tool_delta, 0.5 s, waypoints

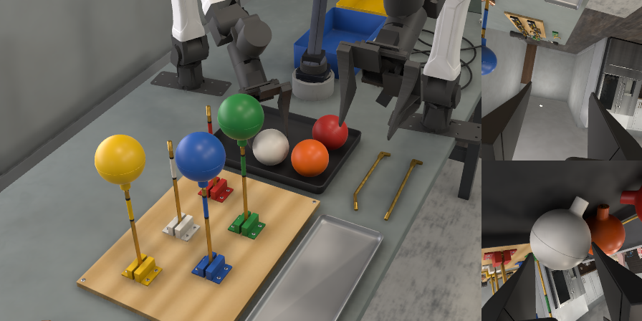R 20 779 1109, 27 64 -72, 96 -14 24, 75. L 165 573 837, -46 40 -79, 87 1 -50, 75. Camera 842, -3 60 80, 100 4 0

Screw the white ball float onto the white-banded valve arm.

R517500516500500500499 L501500501501501500499
